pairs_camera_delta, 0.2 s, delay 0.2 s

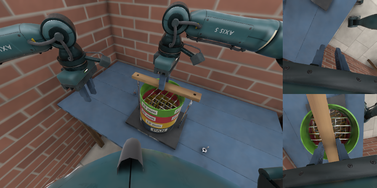R 85 -39 421, 0 70 72, -49 62 -61, 31. L -185 3 401, -1 70 72, -20 70 -68, 28. Base. Head -4 46. Camera 531, 0 -70 -72

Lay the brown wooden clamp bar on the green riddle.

R: position x=+0 y=+7 z=+7 grip=-31 | base forward=+0 left=+0 turn_left=+0.0 | head pan=+0.1 tilt=+0.0
